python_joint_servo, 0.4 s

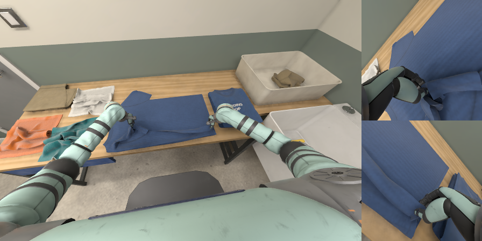R joints 23 43 -39 94 57 -82 64, 431 -260 836, -29 0 -96, 96 -1 -29, 0, tips 16 39 102, 19 51 106, 5 45 104. L joints 33 29 -32 73 55 -83 52, 512 227 842, -30 0 -96, -96 1 30, 0, tips 16 -40 101, 19 -52 106, 5 -45 104. Torso joints 365. Base. Head -9 54. Camera 78 -11 1484, 55 -9 -83, -15 -99 0
right.servo_j([0.394, 0.754, -0.673, 1.644, 1.000, -1.426, 1.112])
right.gripper.move(0.000)
right.move_thumb(0.016, 0.039, 0.102)
right.move_index(0.019, 0.051, 0.106)
right.move_middle(0.005, 0.045, 0.104)
left.servo_j([0.578, 0.506, -0.558, 1.282, 0.965, -1.456, 0.916])
left.gripper.move(0.000)
left.move_thumb(0.016, -0.040, 0.101)
left.move_index(0.019, -0.052, 0.106)
left.move_middle(0.005, -0.045, 0.104)
torso.move(0.365)
base.move(0.000, 0.000, 0.000)
head.move(-0.150, 0.951)

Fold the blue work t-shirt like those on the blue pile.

right.servo_j([0.393, 0.753, -0.673, 1.642, 0.997, -1.422, 1.109])
right.move_thumb(0.019, 0.069, 0.082)
right.move_index(0.016, 0.023, 0.091)
right.move_middle(0.004, 0.035, 0.099)
left.servo_j([0.579, 0.503, -0.559, 1.272, 0.961, -1.445, 0.910])
left.move_thumb(0.018, -0.068, 0.083)
left.move_index(0.016, -0.024, 0.092)
left.move_middle(0.004, -0.036, 0.099)
head.move(-0.151, 0.950)
